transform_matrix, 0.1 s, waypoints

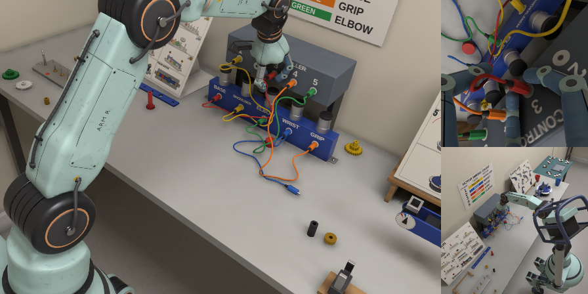R 614 -36 186, 36 5 -93, 92 14 36, 40, tips 0 -39 147, 20 10 145, -21 8 146. Base. Camera -253 -500 729, 63 44 -64, 62 -78 8
matrix: -0.148 0.921 0.360 0.614 0.989 0.138 0.054 -0.036 -0.001 0.364 -0.931 0.186; gripper: 0.040; thumb: 0.000 -0.039 0.147; index: 0.020 0.010 0.145; middle: -0.021 0.008 0.146
base: 0.000 0.000 0.000

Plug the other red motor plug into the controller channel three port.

matrix: -0.122 0.932 0.340 0.607 0.992 0.115 0.041 -0.035 -0.001 0.342 -0.940 0.188; gripper: 0.045; thumb: 0.000 -0.039 0.146; index: 0.019 0.009 0.144; middle: -0.026 0.009 0.144
base: 0.000 0.001 0.000
